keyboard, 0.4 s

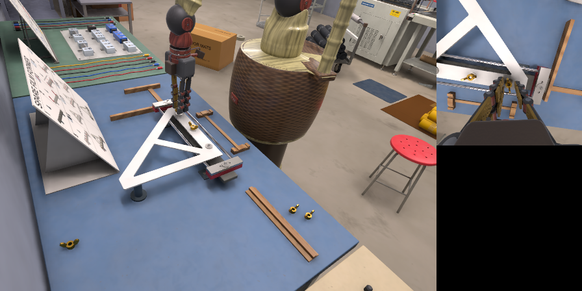R -81 502 828, 0 100 1, -72 0 70, 26. Base. Camera 605, 7 63 78, 99 -11 0

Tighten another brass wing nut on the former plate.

> d8 r11 s13 x26
